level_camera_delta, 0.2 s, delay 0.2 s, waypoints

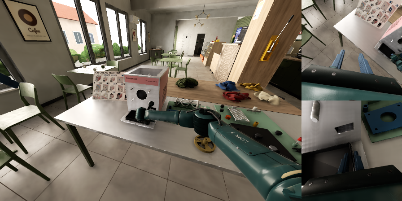R -1 475 563, 23 70 68, 95 1 -32, 16. L -471 117 303, -13 77 63, 98 0 20, 43. Base. Camera 529, 0 50 86, 100 0 0

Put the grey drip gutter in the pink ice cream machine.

R499491493500500500500 L500500500 B501500500
